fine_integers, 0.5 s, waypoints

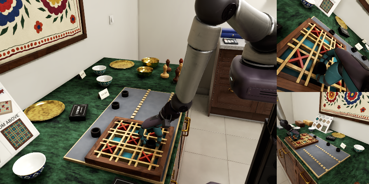R 426 196 55, -3 1 -100, 100 -8 -3, 38, tips 15 19 124, 24 71 125, 6 72 124, -10 42 56, -22 42 51. Base. Camera 256 861 643, 28 -84 -46, -95 -32 -1
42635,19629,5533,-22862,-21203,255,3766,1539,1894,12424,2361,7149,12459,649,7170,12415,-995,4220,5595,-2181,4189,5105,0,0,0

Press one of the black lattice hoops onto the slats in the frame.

42533,19561,6741,-22821,-21190,402,4784,1517,1311,12436,2348,7661,12454,645,7609,12423,-1046,4177,5651,-2143,4190,5097,2,20,3
